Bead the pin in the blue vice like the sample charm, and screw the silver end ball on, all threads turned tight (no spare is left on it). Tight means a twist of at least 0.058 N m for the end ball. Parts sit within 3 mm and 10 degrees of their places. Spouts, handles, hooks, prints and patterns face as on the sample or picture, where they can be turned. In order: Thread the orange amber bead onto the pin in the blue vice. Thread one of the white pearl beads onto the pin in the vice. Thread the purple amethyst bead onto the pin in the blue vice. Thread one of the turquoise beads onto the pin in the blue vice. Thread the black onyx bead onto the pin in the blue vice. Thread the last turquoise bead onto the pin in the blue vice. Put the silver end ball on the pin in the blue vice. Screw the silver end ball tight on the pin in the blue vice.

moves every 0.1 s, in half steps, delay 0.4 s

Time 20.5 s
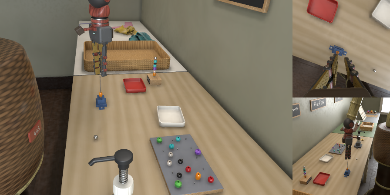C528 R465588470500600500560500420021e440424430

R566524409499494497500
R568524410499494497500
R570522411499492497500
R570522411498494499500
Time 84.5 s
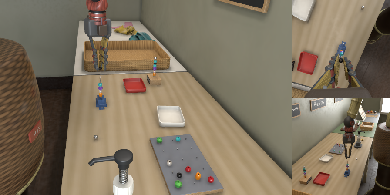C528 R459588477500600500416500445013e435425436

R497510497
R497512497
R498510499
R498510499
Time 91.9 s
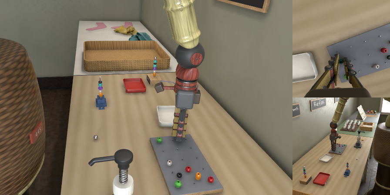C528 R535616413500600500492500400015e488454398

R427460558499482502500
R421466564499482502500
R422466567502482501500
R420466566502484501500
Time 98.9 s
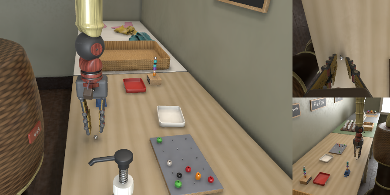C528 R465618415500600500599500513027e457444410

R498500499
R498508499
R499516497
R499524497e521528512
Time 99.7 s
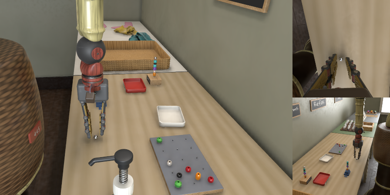C528 R465622415500600500599500513027e459448411

hold
R499496497
R499496497500500500473
R499498497
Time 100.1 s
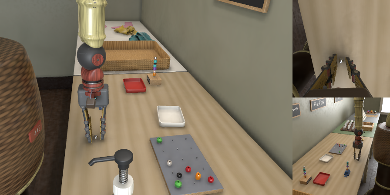C528 R465625415500600500599500513027e460451412

hold
hold
hold
hold
hold
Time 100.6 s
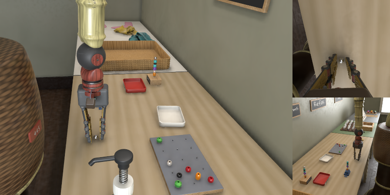C528 R465625415500600500599500513027e461451412

hold
hold
hold
hold
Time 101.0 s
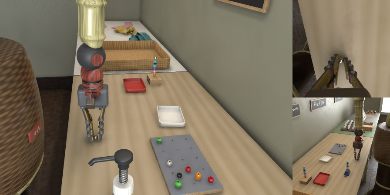C528 R465625415500600500599500513015e461451412

hold
R498488499
R498476499500498500500
R498460499500492500500
R497448503501482498500
R497438520500474500500
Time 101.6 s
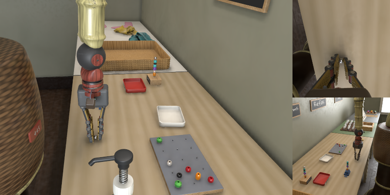C528 R465624415500600500599500513014e460450412

R494434540500468500500
R494436566500464500500
R493440583500464500500
R491442593499464502500
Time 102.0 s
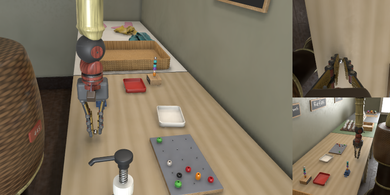C528 R464614417500600500597500525014e455441411

R488440594499464502500
R488440594502464501500
R491440593502464501500
R490446595502464501500
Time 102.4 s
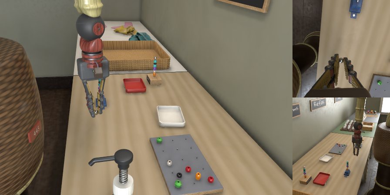C528 R464603431501600500589500545014e447430417

R492452597500464500500
R491462593500464500500
R493472583502464501500
R494484568502466501500
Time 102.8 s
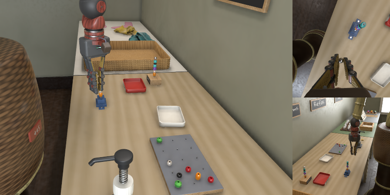C528 R462591451501600500574500567014e437423422

R493490553502466501500
R494494538502470501500
R495494524502478501500
R498498510500488500500
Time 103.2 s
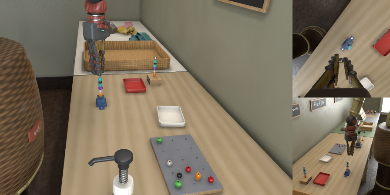C528 R461585470501600500554500584014e433423428

R499500504
R498502499
hold
hold
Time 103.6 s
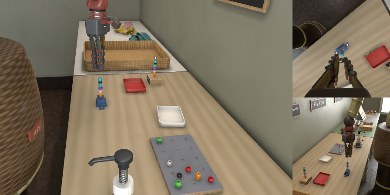C528 R460584477500600500537500593014e433424431

R497498497
hold
hold
R498508499
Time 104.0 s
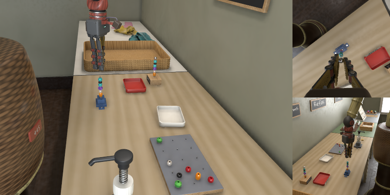C528 R460585478500600500536500593014e433425431

R498522499
R496530499
R498526499
R496518499
R497510497
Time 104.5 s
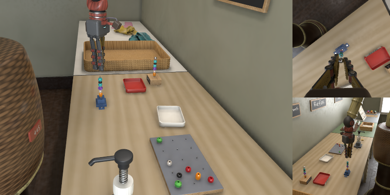C528 R460588478500600499536501593014e434427433

R497504497
R499502497
R498502499
hold
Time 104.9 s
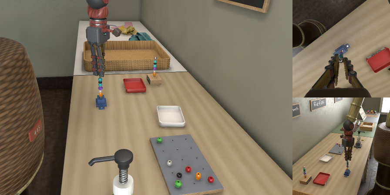C528 R460593478500600500536500593014e435430435

R497500497
hold
hold
R499498497500544500500
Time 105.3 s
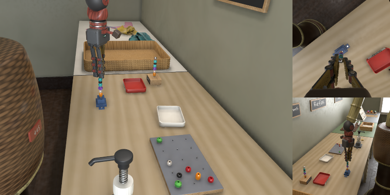C528 R460594478500600500536500593014e435431436

R499498497500590500500
R499498497500612500500
R497498497502612501500
R497498497503612499500
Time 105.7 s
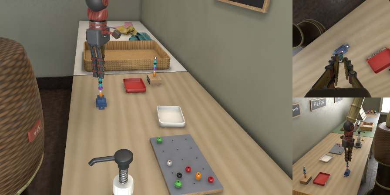C528 R460594478500600500546500589014e435431436

R497498497500612500500
R498498499500612500500
R498498499500612500500
R498498499500612500500
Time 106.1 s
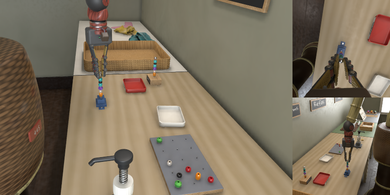C528 R460594478500600500596500527014e435431435

R499498497502612501500
R499498497502612501500
R497498497502614501500
R496498499500614500500
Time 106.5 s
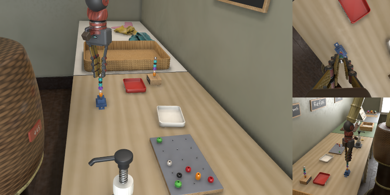C528 R460594478500600500580500440014e435431436

R496498499500612500500
R498498499502612501500
R499498497503612499500
R499498497503612499500
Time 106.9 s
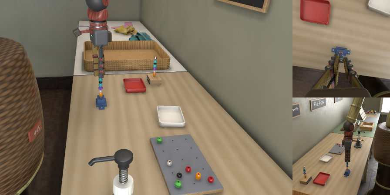C528 R460594478500600500520500402014e435431436

R498498499500612500500
R498498499500612500500
R498498499501612498500
R499498497503612499500
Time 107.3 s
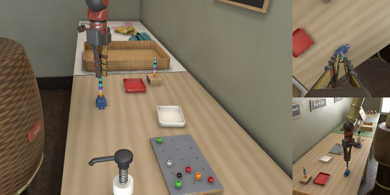C528 R460594478500600500434500425014e435431436

R499498497503606499510
R499498497500576500509
R496498499500540500500
R496498499501514498500
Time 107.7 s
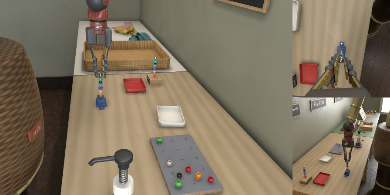C528 R460594478500600500400500497014e435431436

hold
R499496497500500500500
R499496497
hold
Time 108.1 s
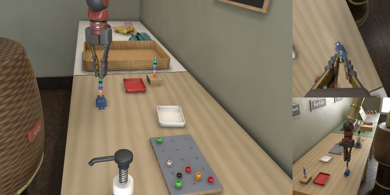C528 R460594478500600500403500524019e435431436

hold
R496496499500454500500
R496496499500410500500
R499496497501390498500
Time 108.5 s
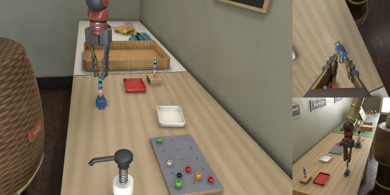C528 R460594478500600500403500524023e435431436

R499498497501388498500
R499496497500388500500
R498496499500388500500
R498496499500390500500
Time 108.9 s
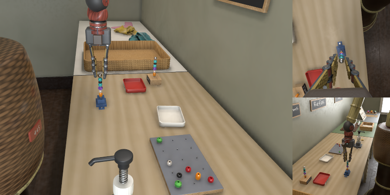C528 R460594478500600500404500473023e435431436

R497498497498390499500
R497496497500388500500
R499496497500388500500
R499496497500388500500
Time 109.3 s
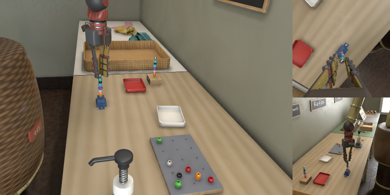C528 R460594478500600500454500411023e435431436

R499498497500388500500
R498498499500390500500
R498496499501390498500
R496496499501388498500
